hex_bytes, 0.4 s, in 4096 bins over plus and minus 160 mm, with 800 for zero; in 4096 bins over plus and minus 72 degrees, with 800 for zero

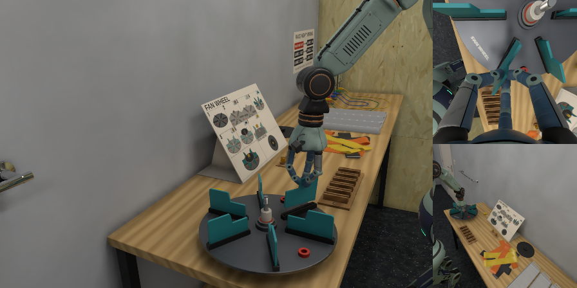R 202 401 801, -9 100 -4, -48 0 88, 0, tips 0 -10 146, 6 5 145, -4 5 146. Base. Camera 529, -2 34 94, 100 6 0

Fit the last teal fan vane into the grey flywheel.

7F88168858147FE802D21800800800800800800800800800800800800
